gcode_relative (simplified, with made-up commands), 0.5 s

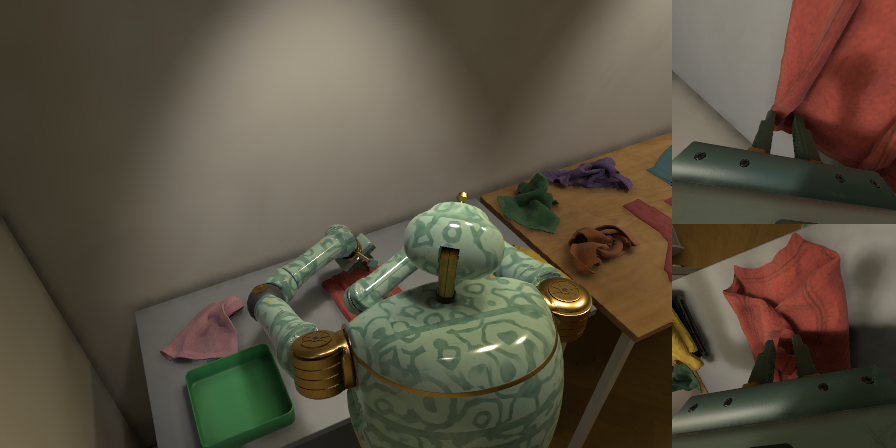R 333 1 52, 5 -47 -88, -26 84 -47, 24. L 628 10 35, 32 -45 -83, -24 81 -53, 24. Base. Camera -474 296 1152, 75 -14 -64, -22 -97 -6

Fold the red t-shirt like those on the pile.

T1 G91 G1 X-5.7 Y20.2 Z-1.4 A8.4 B2.5 C0.2 S24.5
T2 G91 G1 X-5.9 Y20.2 Z-0.5 A10.3 B3.3 C0.3 S24.5
